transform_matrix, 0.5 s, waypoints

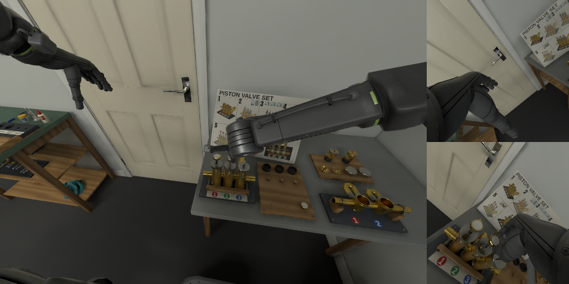R 471 3 176, 0 0 -100, 100 5 0, 4, tips 7 31 102, 13 56 104, 5 38 52, -9 36 47, -18 35 43. L 446 368 386, 0 0 -100, -100 0 0, 81, tips 13 10 103, 18 -89 104, 3 -90 105, -11 -90 102, -24 -88 86. Base. Camera 136 13 561, 72 11 -68, 15 -99 0
right matrix: -0.047 0.999 -0.003 0.471 0.999 0.047 0.002 0.003 0.002 -0.003 -1.000 0.176; gripper: 0.004; thumb: 0.007 0.031 0.102; index: 0.013 0.056 0.104; middle: 0.005 0.038 0.052; ring: -0.009 0.036 0.047; little: -0.018 0.035 0.043
left matrix: 0.000 -1.000 -0.003 0.446 -1.000 0.000 -0.001 0.368 0.001 0.003 -1.000 0.386; gripper: 0.081; thumb: 0.013 0.010 0.103; index: 0.018 -0.089 0.104; middle: 0.003 -0.090 0.105; ring: -0.011 -0.090 0.102; little: -0.024 -0.088 0.086
base: 0.000 0.000 0.000

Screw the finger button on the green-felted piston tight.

right matrix: 0.012 1.000 -0.002 0.471 1.000 -0.012 0.003 0.004 0.003 -0.002 -1.000 0.177; gripper: 0.000; thumb: 0.019 0.068 0.079; index: 0.023 0.011 0.074; middle: 0.006 0.038 0.052; ring: -0.009 0.035 0.047
left matrix: 0.000 -1.000 -0.002 0.446 -1.000 0.000 0.002 0.367 -0.002 0.002 -1.000 0.386
